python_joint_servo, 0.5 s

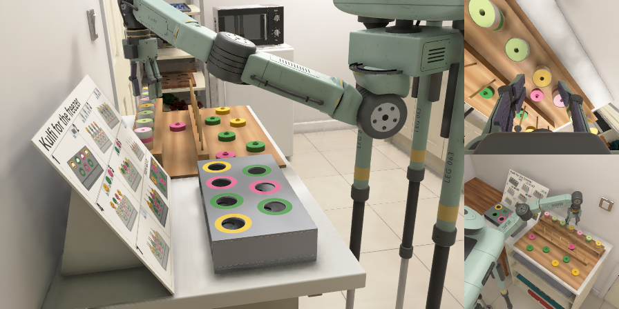R joints 24 112 83 50 77 109 74, 617 -493 1014, 0 0 -100, 47 -88 0, 60. Torso joints 578. Base. Camera 998 686 1296, -45 -81 -37, -86 50 -4
arm.servo_j([0.427, 1.956, 1.456, 0.874, 1.336, 1.902, 1.287])
arm.gripper.move(0.060)
torso.move(0.578)
base.move(0.000, 0.000, 0.000)

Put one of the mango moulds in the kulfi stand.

arm.servo_j([0.382, 1.906, 1.465, 0.968, 1.346, 1.845, 1.251])
